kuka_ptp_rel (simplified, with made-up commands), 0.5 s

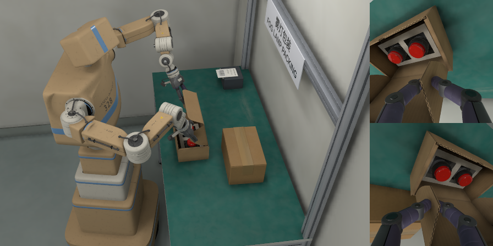R joints 92 28 -82 95 -67 -3 33, 481 -85 969, 27 45 -85, -58 78 23, 0, tips 0 -7 145, 0 7 147. L joints 103 36 -95 123 -68 -17 77, 432 145 968, 43 -29 -86, 19 96 -22, 0, tips 0 7 145, 0 -7 146. Torso joints 485. Base. Camera 576 -1431 2340, -7 72 -69, 100 9 -1

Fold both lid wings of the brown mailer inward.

R: PTP_REL {A1 -12.59, A2 11.08, A3 4.17, A4 4.25, A5 14.74, A6 5.31, A7 -8.56}
R: SET_index({index_x 0.0, index_y -0.5, index_z -1.9})
L: PTP_REL {A1 -15.49, A2 15.66, A3 1.91, A4 7.33, A5 22.83, A6 -9.74, A7 -19.33}
